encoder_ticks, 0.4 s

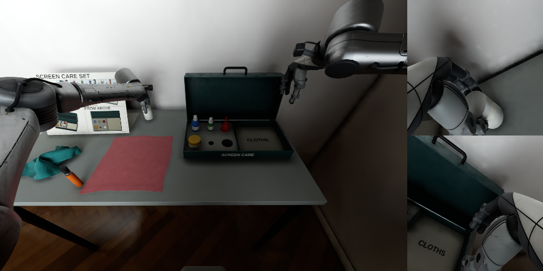R joints 102 85 -87 125 76 -70 72, 621 -296 278, 0 0 -100, 100 -9 0, 49, tips 13 18 134, 26 83 135, 7 83 135, -11 43 71. L joints 85 49 -97 64 73 -45 58, 874 325 69, 0 0 -100, -98 -18 0, 42, tips 14 -20 134, 26 -77 136, 7 -78 135, -11 -46 60. Torso joints 668. Base. Head 0 42. Camera 140 0 523, 74 0 -67, 0 -100 0
3214,3010,1055,3470,2909,1254,2871,49,13,18,134,26,83,135,7,83,135,-11,43,71,3021,2600,939,2780,2883,1537,2705,42,14,-20,134,26,-77,136,7,-78,135,-11,-46,60,668,0,0,2048,2048,2526

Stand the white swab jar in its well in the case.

3214,3011,1056,3471,2909,1254,2871,49,13,18,134,26,82,135,7,82,135,-11,44,70,3055,2652,946,2923,2834,1487,2785,27,14,-34,132,25,-71,134,7,-71,133,-11,-46,61,668,0,0,2048,2048,2524
